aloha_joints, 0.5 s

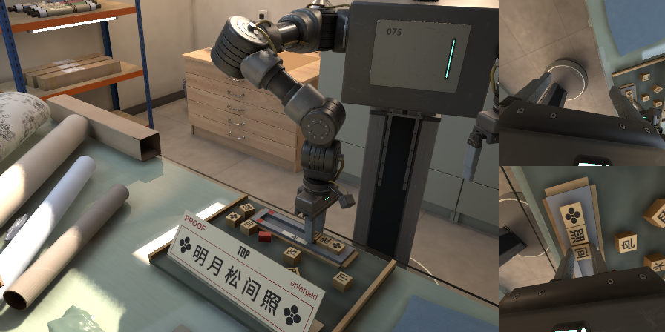R joints 97 19 -124 107 -58 -3 -73, 472 -165 43, 0 0 -100, 93 -36 0, 29. L joints 132 21 -127 125 -52 21 -136, 431 172 254, 0 0 -100, 58 -82 0, 110. Torso joints 682. Camera 1316 -33 678, -83 -29 -48, -33 94 0
[2.302, 0.360, -2.213, 2.185, -0.914, 0.374, -2.373, 1.00, 1.689, 0.333, -2.157, 1.875, -1.015, -0.052, -1.283, 0.26, 0.682]

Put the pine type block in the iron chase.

[2.303, 0.360, -2.213, 2.185, -0.914, 0.375, -2.373, 1.00, 1.686, 0.328, -2.157, 1.868, -1.014, -0.051, -1.289, 0.40, 0.682]
